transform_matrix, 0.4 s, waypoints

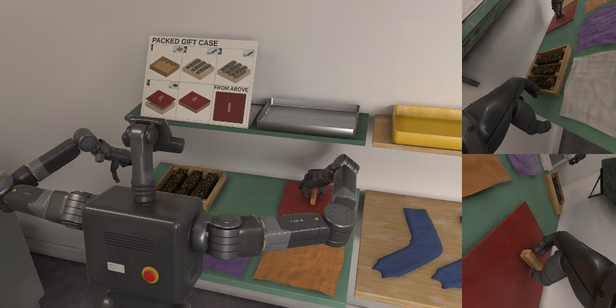R 628 -380 800, 47 3 -88, -5 100 1, 37, tips 15 21 124, 24 73 125, 6 73 126, -10 41 66, -21 39 59. L 441 298 893, 9 0 -100, -70 71 -7, 62, tips 15 -8 125, 24 -84 126, 6 -85 126, -10 -41 66, -21 -39 60. Base. Camera -766 -547 1788, 82 29 -50, 31 -95 -5
right matrix: -0.882 -0.054 0.468 0.628 -0.045 0.999 0.031 -0.380 -0.469 0.007 -0.883 0.800; gripper: 0.037; thumb: 0.015 0.021 0.124; index: 0.024 0.073 0.125; middle: 0.006 0.073 0.126; ring: -0.010 0.041 0.066; little: -0.021 0.039 0.059
left matrix: -0.704 -0.705 0.088 0.441 -0.708 0.707 -0.004 0.298 -0.059 -0.065 -0.996 0.893; gripper: 0.062; thumb: 0.015 -0.008 0.125; index: 0.024 -0.084 0.126; middle: 0.006 -0.085 0.126; ring: -0.010 -0.041 0.066; little: -0.021 -0.039 0.060
base: 0.000 0.000 0.000

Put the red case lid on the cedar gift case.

right matrix: -0.882 -0.046 0.470 0.627 -0.041 0.999 0.021 -0.381 -0.470 -0.001 -0.882 0.791; gripper: 0.036; middle: 0.006 0.074 0.126; ring: -0.010 0.040 0.066; little: -0.021 0.039 0.060
left matrix: -0.704 -0.705 0.088 0.441 -0.708 0.706 -0.005 0.298 -0.059 -0.066 -0.996 0.893; index: 0.024 -0.085 0.126
